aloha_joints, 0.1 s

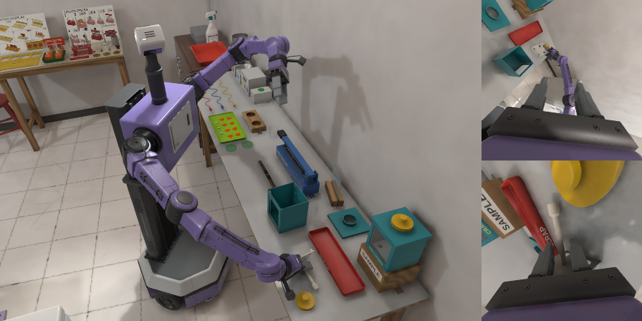R joints 76 36 81 29 -10 -63 -139, 725 -346 35, 49 58 -65, -63 -28 -72, 32. L joints 130 36 81 84 124 65 24, 543 7 497, 27 -79 -56, -21 -61 76, 52. Torso joints 724. Base. Camera 775 -1099 1113, -26 74 -62, 95 31 -4
[2.264, 0.632, 1.414, 1.462, 2.171, 1.140, 0.424, 0.55, 1.321, 0.636, 1.408, 0.511, -0.171, -1.098, -2.433, 0.34, 0.724, 0.000, 0.000, 0.000]

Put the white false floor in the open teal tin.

[2.263, 0.632, 1.414, 1.462, 2.171, 1.140, 0.423, 0.55, 1.320, 0.633, 1.409, 0.506, -0.170, -1.101, -2.434, 0.00, 0.724, 0.000, 0.000, 0.000]
